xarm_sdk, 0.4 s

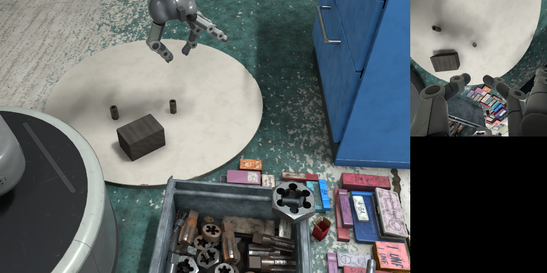R 630 116 276, 7 -3 -100, 98 -18 8, 26, tips 0 -30 175, 30 121 160, 0 20 176, -30 121 160. Camera 102 -667 929, 43 55 -72, 78 -62 0
arm.set_servo_cartesian([630.3, 115.8, 276.2, 175.5, 0.9, 79.7])
arm.set_gripper_position(146)
arm.move_thumb(0.0, -29.9, 174.5)
arm.move_index(30.3, 120.9, 160.4)
arm.move_middle(0.0, 19.6, 175.5)
arm.move_ring(-30.3, 120.9, 160.4)

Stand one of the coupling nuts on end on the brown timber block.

arm.set_servo_cartesian([636.7, 169.4, 238.1, 174.8, 0.1, 65.1])
arm.set_gripper_position(223)
arm.move_thumb(0.0, -32.5, 176.2)
arm.move_index(30.3, 125.2, 156.2)
arm.move_middle(0.0, 30.9, 178.1)
arm.move_ring(-30.3, 125.2, 156.2)
